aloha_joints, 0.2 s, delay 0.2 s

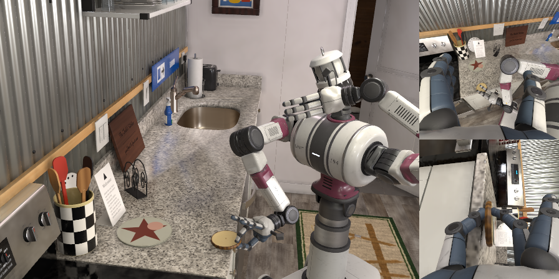R joints 105 -14 33 117 -159 -106 157, 527 -11 932, 99 2 -14, 14 0 99, 5, tips 0 -13 144, 23 94 136, 0 9 146, -23 91 139. L joints 138 61 101 120 124 50 -81, 403 82 1424, 44 -83 -35, -89 -44 -7, 126, tips 0 76 145, 23 -74 147, 0 -74 147, -23 -74 147. Torso joints 219. Camera 1446 1021 1819, -56 -75 -35, -80 59 3
[2.409, 1.067, 1.760, 2.092, 2.160, 0.868, -1.420, 1.00, 0.000, 0.076, 0.145, 0.023, -0.074, 0.147, 0.000, -0.074, 0.147, -0.023, -0.074, 0.147, 1.831, -0.237, 0.574, 2.041, -2.773, -1.853, 2.746, 0.04, 0.000, -0.013, 0.144, 0.023, 0.094, 0.136, 0.000, 0.009, 0.146, -0.023, 0.091, 0.139, 0.219]

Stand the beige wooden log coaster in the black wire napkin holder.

[2.410, 1.066, 1.760, 2.092, 2.159, 0.868, -1.418, 1.00, 0.000, 0.076, 0.145, 0.023, -0.074, 0.147, 0.000, -0.074, 0.147, -0.023, -0.074, 0.147, 2.113, -0.032, 0.739, 2.205, -2.505, -1.601, 2.523, 0.00, 0.000, 0.006, 0.135, 0.023, 0.089, 0.139, 0.000, -0.020, 0.129, -0.023, 0.090, 0.139, 0.219]
